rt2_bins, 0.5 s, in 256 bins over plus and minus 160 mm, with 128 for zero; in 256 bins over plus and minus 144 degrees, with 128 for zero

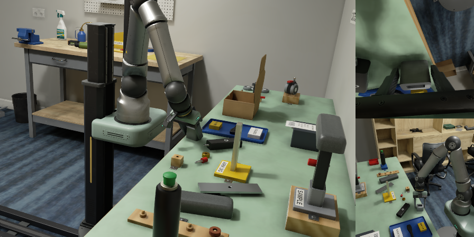R 349 -100 25, 18 53 -83, -95 32 0, 62. Base. Camera 705 -1361 520, -30 90 -32, 94 34 7

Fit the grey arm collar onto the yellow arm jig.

0 129 126 144 128 128 128 165 128 128 128
